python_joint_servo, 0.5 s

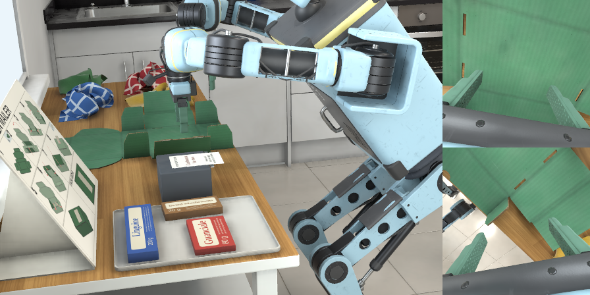R joints 147 59 -97 125 104 -92 4, 431 -255 114, 1 0 -100, 88 -48 1, 96. L joints 136 -1 -98 81 101 -84 80, 497 -78 54, 0 0 -100, 0 -100 0, 100. Torso joints 256. Base. Camera 668 1635 570, -15 -93 -33, -98 18 -5
right.servo_j([2.564, 1.028, -1.694, 2.174, 1.823, -1.614, 0.067])
right.gripper.move(0.096)
left.servo_j([2.380, -0.011, -1.704, 1.414, 1.770, -1.472, 1.400])
left.gripper.move(0.100)
torso.move(0.256)
base.move(0.000, 0.000, 0.000)

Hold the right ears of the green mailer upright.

right.servo_j([2.513, 0.973, -1.693, 2.284, 1.781, -1.555, -0.264])
left.servo_j([2.375, -0.016, -1.706, 1.413, 1.762, -1.462, 1.406])
